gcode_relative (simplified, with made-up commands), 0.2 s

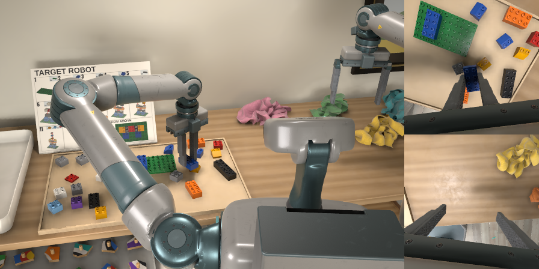R 654 -260 259, 0 0 -100, 0 -100 0, 128. L 559 257 78, 0 -1 -100, 68 -73 0, 30. Base. Camera -571 167 859, 85 3 -52, 5 -100 1

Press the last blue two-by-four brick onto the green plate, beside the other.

T2 G91 G1 X24.9 Y41.1 Z-1.2 A0.0 B0.2 C-11.3 S0.3
